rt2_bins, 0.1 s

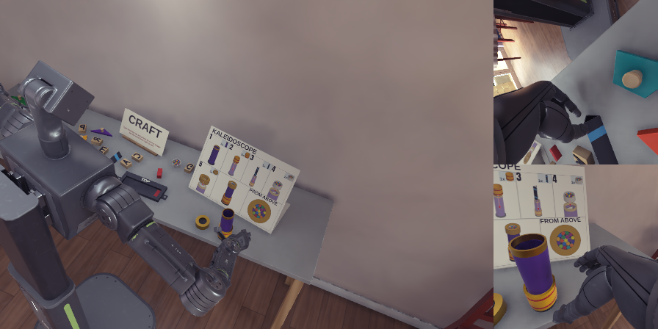R 445 -357 851, 29 55 -79, 90 -43 3, 72, tips 12 -3 105, 18 81 106, 3 81 106, -10 82 102, -23 82 89. L 336 322 798, 73 -4 -68, 49 72 49, 6, tips 13 -26 105, 13 -52 105, 5 -37 63, -8 -34 56, -18 -33 50. Base. Camera -299 -762 2128, 61 34 -72, 60 -79 14

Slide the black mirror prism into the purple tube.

0 128 128 128 128 128 128 26 128 128 128 128 128 128 128 128 128 128 128 128 128 128 128 131 129 125 128 128 128 235 128 128 128 128 128 128 128 128 128 128 128 128 128 128 128 128 128 128
